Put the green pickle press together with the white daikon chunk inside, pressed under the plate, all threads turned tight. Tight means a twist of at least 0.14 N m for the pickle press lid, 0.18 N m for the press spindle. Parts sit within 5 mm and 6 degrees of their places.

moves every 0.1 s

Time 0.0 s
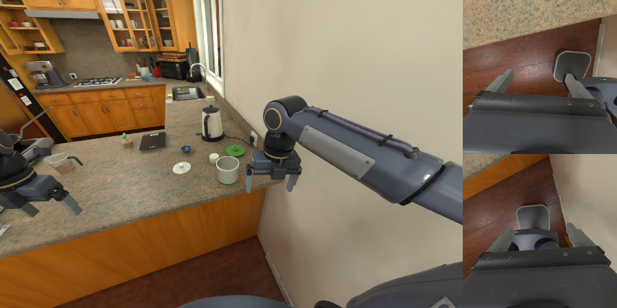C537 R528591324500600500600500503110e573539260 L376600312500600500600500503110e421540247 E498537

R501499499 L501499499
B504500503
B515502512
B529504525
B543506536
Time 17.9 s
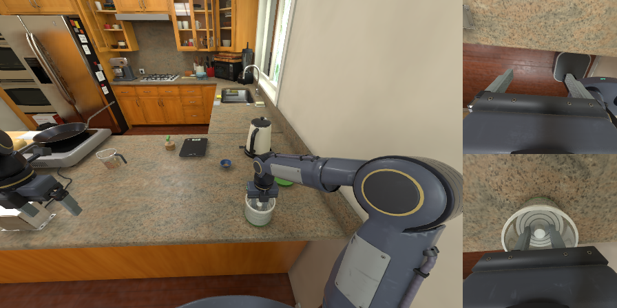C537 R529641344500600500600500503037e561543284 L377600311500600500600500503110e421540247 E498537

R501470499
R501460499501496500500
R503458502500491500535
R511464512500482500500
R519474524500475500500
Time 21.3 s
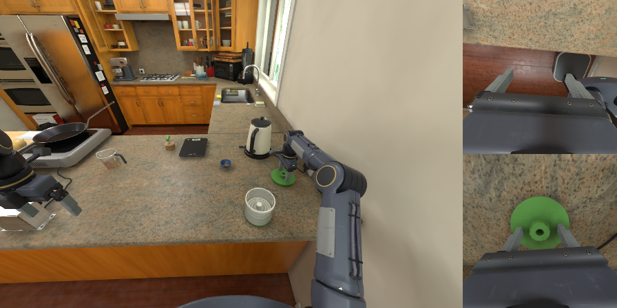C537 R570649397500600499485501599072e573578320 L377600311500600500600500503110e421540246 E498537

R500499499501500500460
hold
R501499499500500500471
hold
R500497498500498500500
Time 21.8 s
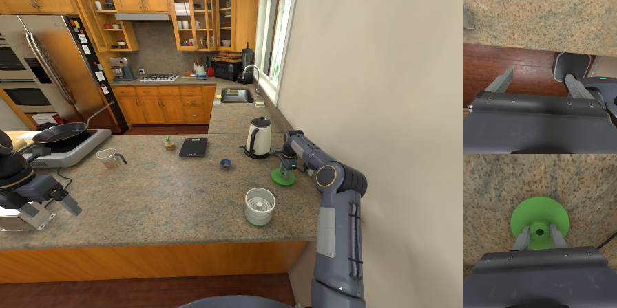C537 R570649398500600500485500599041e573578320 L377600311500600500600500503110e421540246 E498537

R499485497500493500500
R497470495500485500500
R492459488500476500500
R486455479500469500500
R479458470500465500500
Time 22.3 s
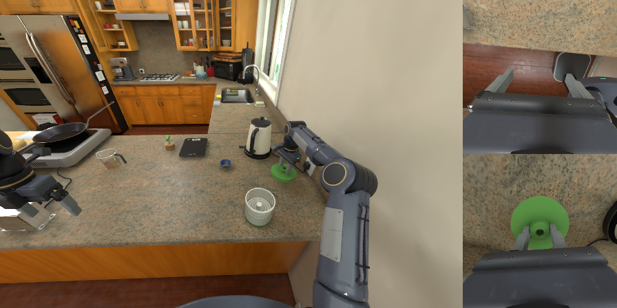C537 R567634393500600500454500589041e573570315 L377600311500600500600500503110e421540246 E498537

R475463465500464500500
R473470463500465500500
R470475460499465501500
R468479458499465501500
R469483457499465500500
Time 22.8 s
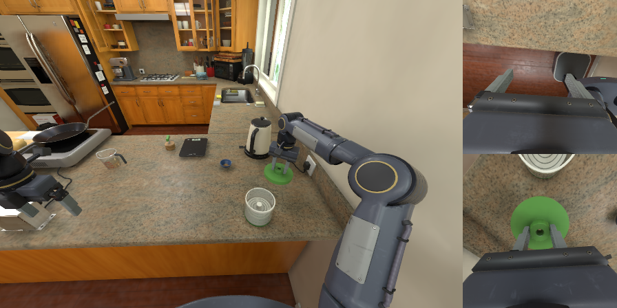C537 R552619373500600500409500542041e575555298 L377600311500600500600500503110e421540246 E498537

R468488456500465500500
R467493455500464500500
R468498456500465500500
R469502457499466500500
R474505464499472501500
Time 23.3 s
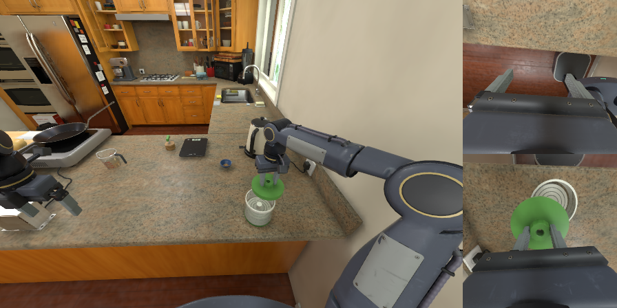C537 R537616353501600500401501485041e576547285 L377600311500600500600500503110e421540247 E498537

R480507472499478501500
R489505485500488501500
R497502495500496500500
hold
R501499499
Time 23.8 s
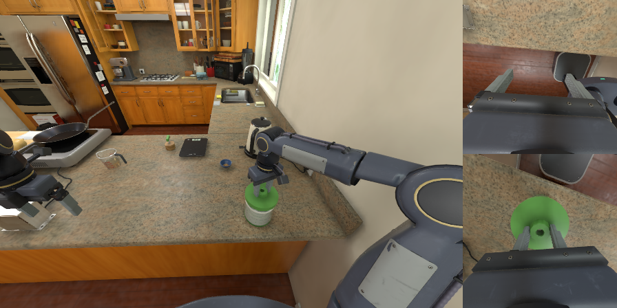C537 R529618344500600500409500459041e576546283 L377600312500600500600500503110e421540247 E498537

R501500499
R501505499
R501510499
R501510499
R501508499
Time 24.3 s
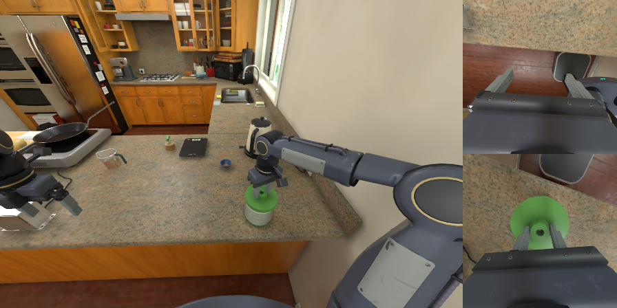C537 R529622344501600500408500460041e576547283 L377600311500600500600500503110e421540246 E498537

R501506499
R500504499
R500505499
R500506500
R501506499
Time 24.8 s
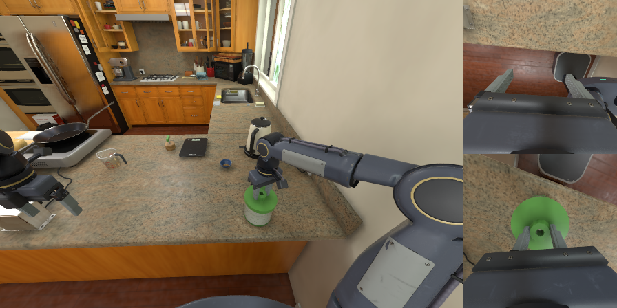C537 R529623344499600500409499460041e577547284 L377600312500600500600500503110e420540247 E498537

R501506499
R500503499
R501503499
R502503499
hold
hold
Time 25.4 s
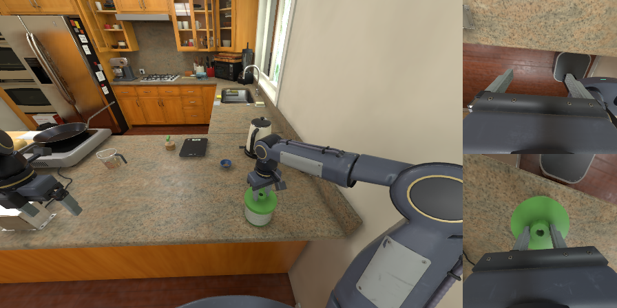C537 R529625344501600500408501460041e576547285 L377600312500600500600500503110e421540247 E498537

R502504499500522501500
R502504499500544501500
R502504499500554501500
R502504499500555501500
R502504499500556501500
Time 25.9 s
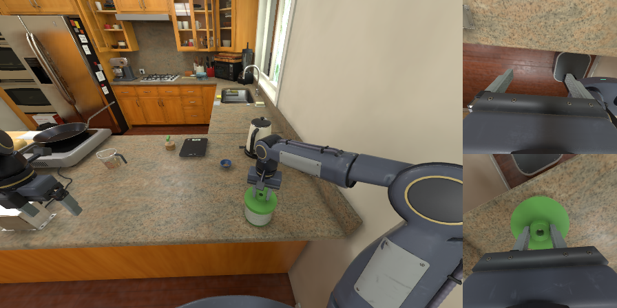C537 R529625344500600500407500538041e574546283 L377600312500600500600500503110e421540247 E498537

R502504499500556500500
R502504499500555500500
R503504499500556501500
R503504499500556501500
R503504499500557500500
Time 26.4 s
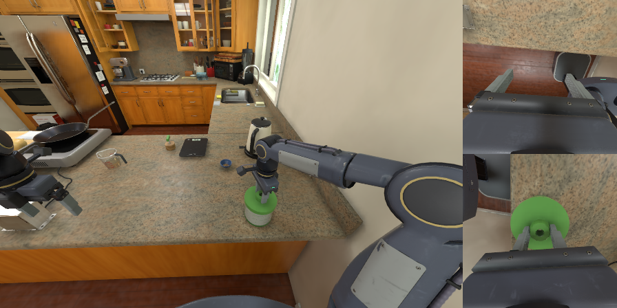C537 R529625344500600500471500596041e571544282 L377600312500600500600500503110e421540247 E498537

R503504499500556500500
R503504499500555500500
R503504499500556500500
R503504499500555500500
R503504499500555500500
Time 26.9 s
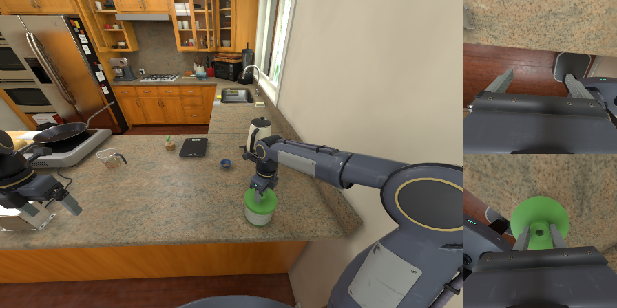C537 R529625344500600501565500576041e568543280 L377600312500600500600500503110e421540247 E498537

R503504498499556500500
R502504498499556500500
R502504498499556500500
R502504498499556500500
R502504498500555500500
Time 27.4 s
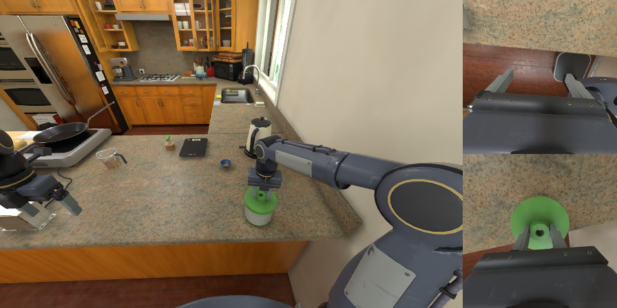C537 R529625344500600501597500477041e564541279 L377600312500600500600500503110e421540247 E498537

R502504498500555500500
R502504498500556501500
R502504498500556501500
R502504498500556500500
R502505498500556500500
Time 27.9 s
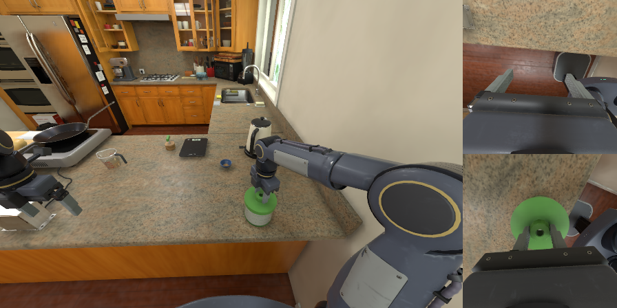C537 R529625344501600500534500406041e561540277 L377600312500600500600500503110e421540247 E498537

R502506498500556500500
R502506499500557500500
R502507499500555500500
R502507499500556500500
R502508499500554500500
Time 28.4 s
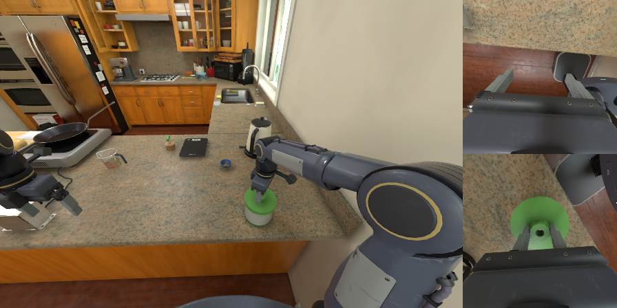C537 R529626344500600500439500421041e556539277 L377600312500600500600500503110e421540247 E498537

R502508499500541500500
R502507499500530500500
R502507499500523500500
R502508499500522500500e481499497
R502508499500522500500e464499493
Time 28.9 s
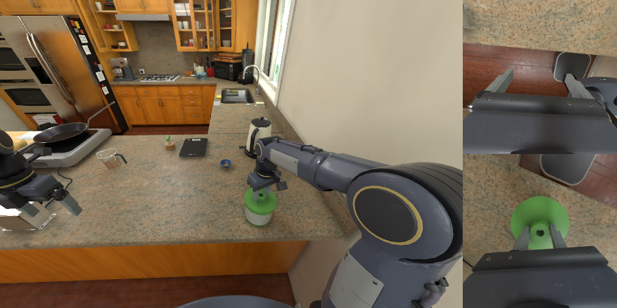C537 R529626344500600500409500459041e551539275 L377600312500600500600500503110e421540247 E498537

R502508499500516500500e466500494
R502507499e481500498
R502506499500504500500e492500501
Re497501502
hold
hold
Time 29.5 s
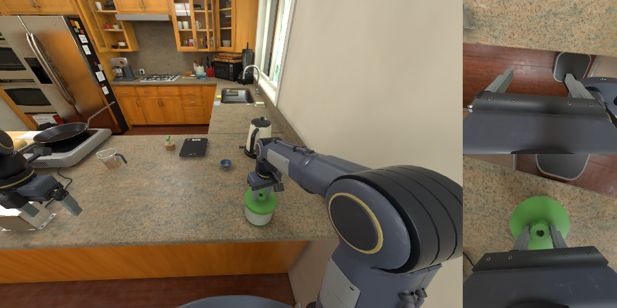C537 R529626344500600500406500467041e543538273 L377600312500600500600500503110e421540247 E498537

R502503499
R502500499500502500514e495500499
R502499499
hold
hold
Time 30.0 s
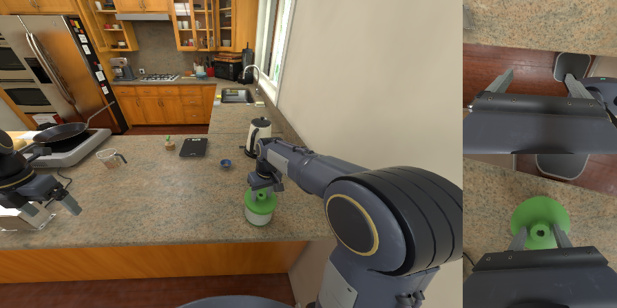C537 R529626344500600500405500469055e542538272 L377600312500600500600500503110e421540247 E498537

hold
hold
R501491499500488500500e496500497
R501482499500475500500e501499496
R500476499500467500500
R501475499500464500500
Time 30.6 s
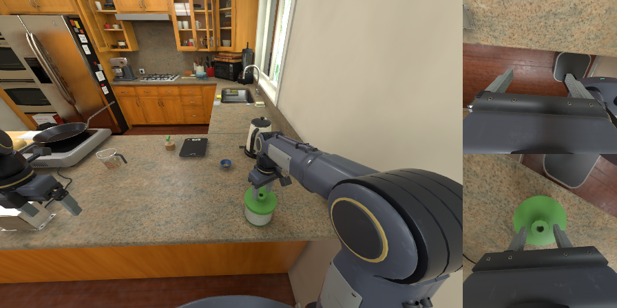C537 R529620344500600500418500443055e543538270 L377600312500600500600500503110e421540247 E498537

R501477499500466500500
R501482499500472500500
R501489499500484500500
R501496499500494500500
hold
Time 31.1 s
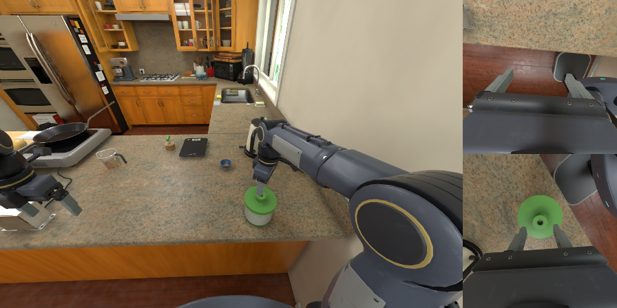C537 R529612344500600500447500415055e548537269 L377600312500600500600500503110e421540247 E498537

R501500499
hold
B501504501
B503511504
B505521507
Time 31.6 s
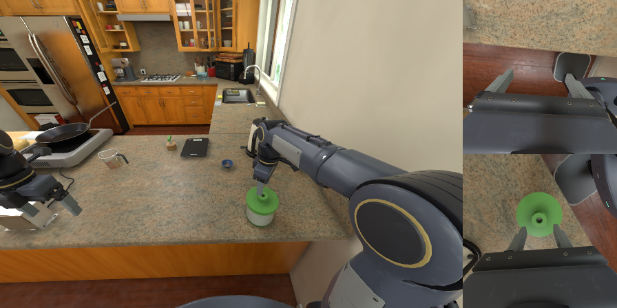C537 R529612344500600500447500415055e547537270 L376600312499600500600501503110e420540247 E498537

B507529509
B510537511
B512544514
B513550516
B514556518
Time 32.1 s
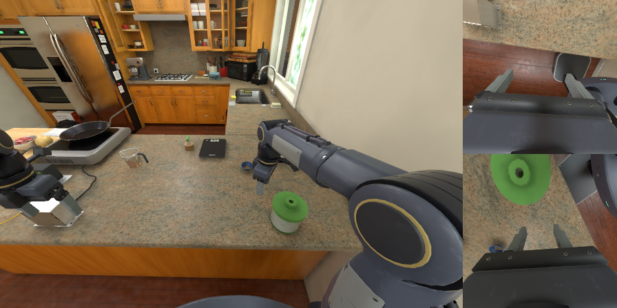C537 R529612344500600500447500415055e551537269 L376600312500600500600500503110e423540246 E498537

B515562520
B515565521
B516567522
B517569522
B518570523
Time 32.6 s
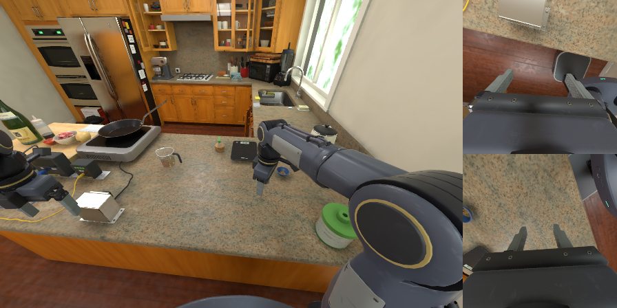C537 R529612344500600500447500415055e552537268 L376600311500600500600500503110e424540246 E498537

B518571523
B517569522
B516567521
B515564521
B515559520
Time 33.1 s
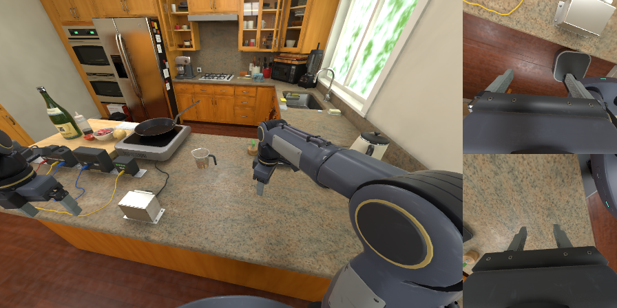C537 R530612344500600500447500415055e552537268 L377600311500600500600500503110e424540246 E498537

B514554517
B512548515
B510540513
B508533511
B507525508
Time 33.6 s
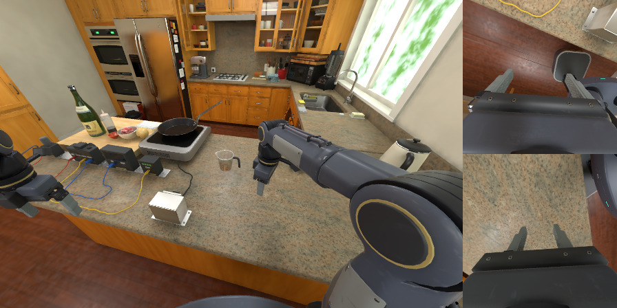C537 R530612344500600500447500415055e550537269 L377600311500600500600500503110e423540246 E498537

B504517505
B502509503
hold
hold
hold
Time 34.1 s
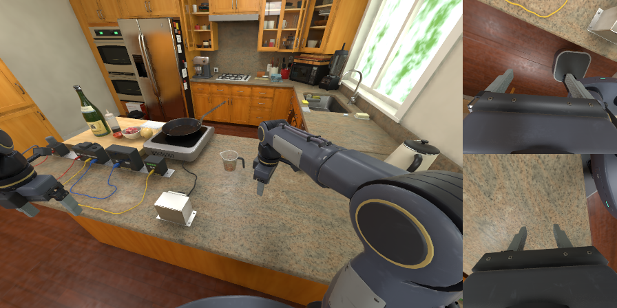C537 R530612344500600500447500415055e548537270 L377600312500600500600500503110e421540246 E498537

hold
hold
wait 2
E496500
E477502
E447505
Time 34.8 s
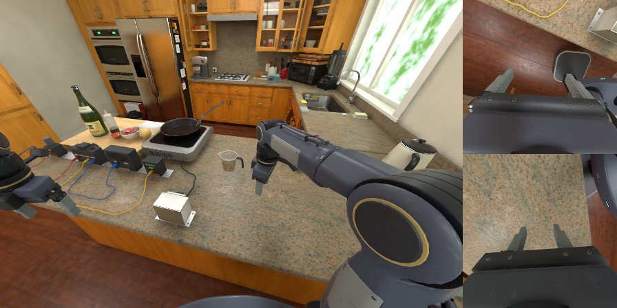C537 R527612345500600500449500414055e547537271 L375600309500600500600500505110e420540245 E497537

E412509
E385511
E371512
E376512
E398510
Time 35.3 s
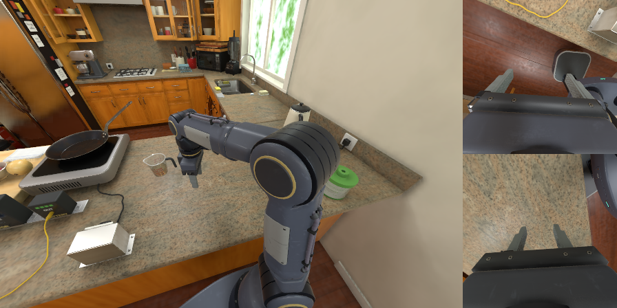C540 R469611344500600500495500400055e522536288 L351599241500600500586500551110e421539206 E469540

E433506
hold
hold
hold
hold
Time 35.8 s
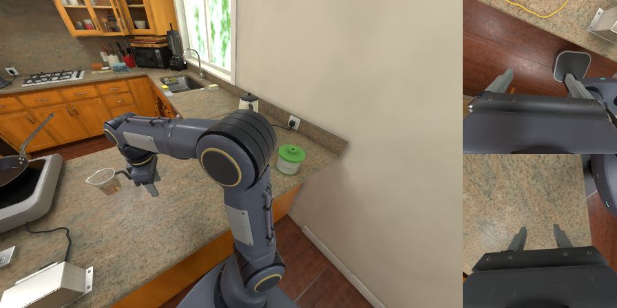C541 R436610330500600500525500403055e503536292 L354598197500600500567500574110e431539184 E452541

hold
hold
R498502514501491496491
R494504529503482493500
R491505541504476490500
R490505547506471489500
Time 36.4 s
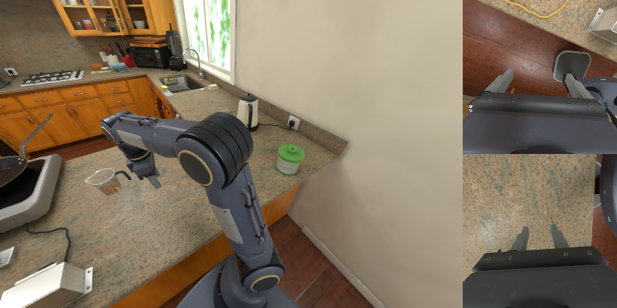C541 R433612340509599505545500411046e492539295 L354599197500600500567500574110e431539184 E452541

R488506549508470490500
R488506550509470491500
R487506550510469492500
R487506552511469492500
R486505551512469494500
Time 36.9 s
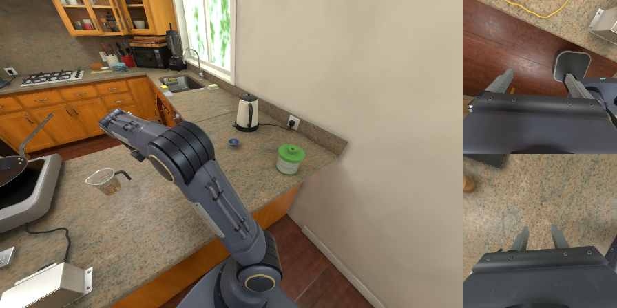C541 R426615367517594528585500448046e478547303 L354598197500600500567500574110e432539184 E452541

R484505552513469495500
R483504550513470497500
R483504550513470498500
R482504550514469500500
R482504549514469502500
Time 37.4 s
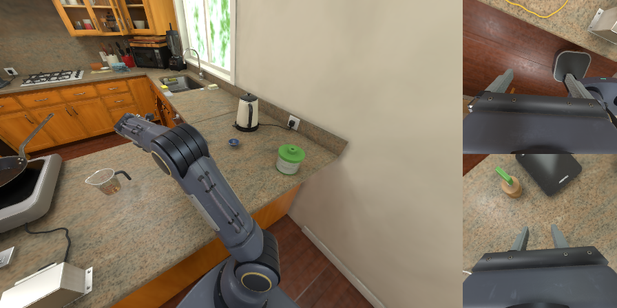C541 R417618394500584554600499501046e475552311 L354598197500600500567500574110e432539184 E452541

R482503548513470503500
R481503548513470504500
R479503548513469506500
R479503545512469507500
R483501538510474508500
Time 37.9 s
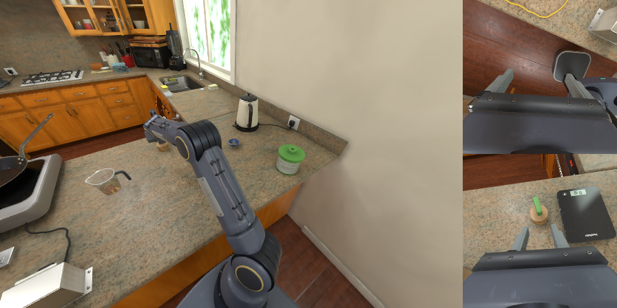C541 R406621418462570561585499553046e482559329 L354598197500600500567500574110e432539184 E452541

R488500530508479507500
R493498516504488505500
hold
hold
hold
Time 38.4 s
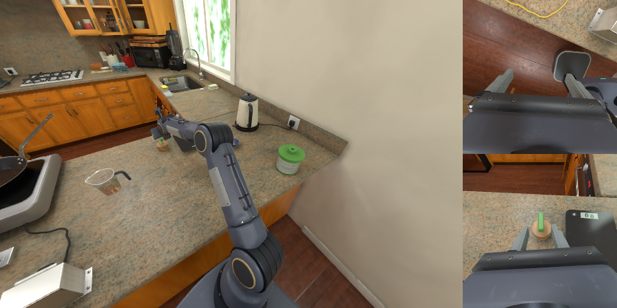C541 R403621427446563557573500569046e488566339 L354598197500600500567500574110e432539184 E452541

hold
hold
R498505504
R495510508
R493515510
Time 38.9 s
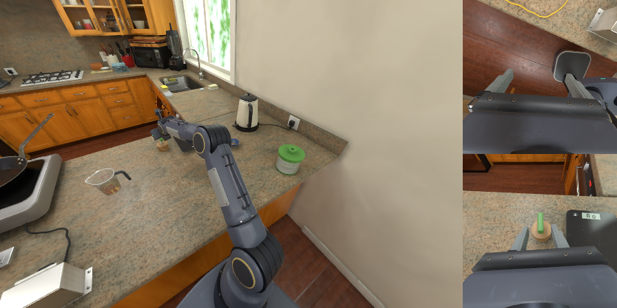C541 R401624429446563557573500569046e487568341 L354598197500600500567500574110e432539184 E452541

R492513509
R492512509
R492512509501500500500
R493513510
R494512509
